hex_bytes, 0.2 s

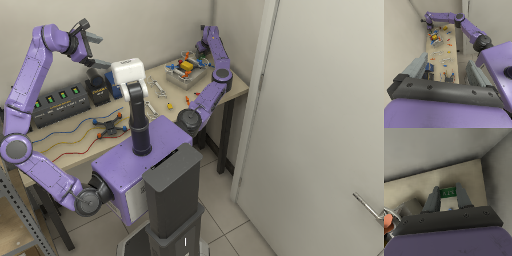R 76 1292 1668, -20 91 37, 88 0 47, 39. L -292 806 1043, 59 63 51, 35 37 -86, 94. Base. Camera 1318, 1 75 66, 100 -2 0

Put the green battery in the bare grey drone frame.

8998006B4800800800B19800800800800800800000800800800
